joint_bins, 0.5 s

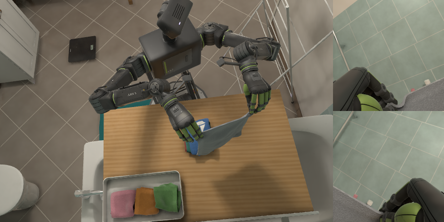R joints 129 40 -85 96 57 -63 67, 579 -115 1351, 70 20 -69, 70 0 71, 0, tips 17 44 125, 23 54 127, 5 49 126, -13 47 122, -27 49 109. L joints 105 32 -52 96 46 -75 55, 579 103 1350, 68 -31 -67, -70 0 -71, 0, tips 15 -39 124, 21 -52 126, 3 -48 125, -12 -47 121, -28 -49 109. Torso joints 360. Base. Camera 816 -236 2248, -38 6 -92, 40 91 -11

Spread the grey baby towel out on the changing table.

128 126 128 126 128 128 128 0 128 128 128 128 128 128 128 128 128 128 128 128 128 128 128 127 129 128 128 128 129 127 0 128 128 128 128 128 128 128 128 128 128 128 128 128 128 128 128 60 81 107
